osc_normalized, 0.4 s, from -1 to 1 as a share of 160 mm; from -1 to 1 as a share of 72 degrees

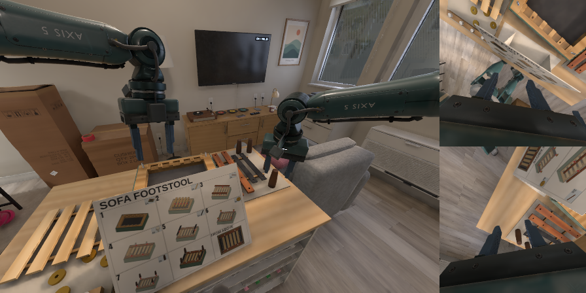R 477 -177 275, 9 -4 -99, 37 93 0, 50. L 413 157 390, -20 4 -98, 64 -75 -16, 60. Base. Camera 119 1 582, 86 1 -52, 1 -100 0

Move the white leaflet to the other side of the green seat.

[0.217, 0.043, -0.423, -0.007, -0.024, -0.097, 0.08, 0.074, -0.015, -0.097, 0.035, 0.060, 0.207, -0.09, 0.000, 0.000, 0.000]
